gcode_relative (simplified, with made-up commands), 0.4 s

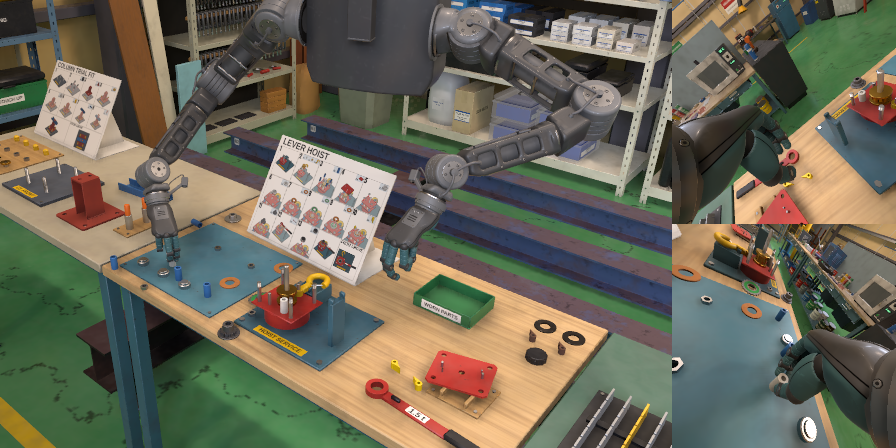R 345 -424 32, 0 1 -100, 74 67 1, 9, tips 15 36 124, 24 60 126, 6 58 125, -10 42 57. L 463 231 215, -1 1 -100, -90 43 1, 26, tips 15 -26 124, 23 -67 125, 6 -67 125, -10 -40 66. Base. Camera 1636 538 947, -83 -32 -46, -37 93 2

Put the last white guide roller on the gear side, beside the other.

T1 G91 G1 X7.0 Y20.0 Z50.9 A0.0 B0.0 C0.0 S0.0
T1 M100 (ring) -1.0 0.8 -1.6
T2 G91 G1 X0.0 Y0.0 Z0.0 A0.0 B0.0 C0.0 S26.3
